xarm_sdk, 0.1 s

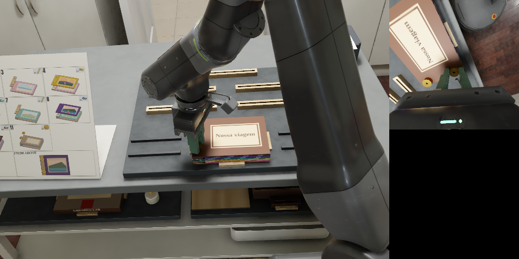R 424 256 950, 0 0 -100, -92 39 0, 24. Base. Camera -198 222 1586, 72 4 -69, -2 -100 -8
arm.set_servo_cartesian([423.9, 255.6, 950.4, -179.8, -0.1, -113.2])
arm.set_gripper_position(183)
base.move(0.0, 0.0, 0.0)

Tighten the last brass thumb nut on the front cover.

arm.set_servo_cartesian([423.9, 255.7, 950.7, -179.8, 0.4, -143.2])
arm.set_gripper_position(1)
